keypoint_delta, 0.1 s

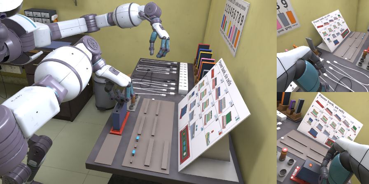R -51 474 732, 7 100 -2, 96 -7 -27, 0, tips 24 48 133, 28 65 135, 9 54 86. L 116 408 1155, -21 95 -22, -73 -1 68, 30, tips 21 -32 153, 30 -83 155, 6 -83 154. Base. Camera 578, 2 50 87, 100 -4 0

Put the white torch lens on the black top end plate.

R501493502t501501500i501498499m500500501 L500500500503500497497500503t500499500i500500500m500500501 B500500500
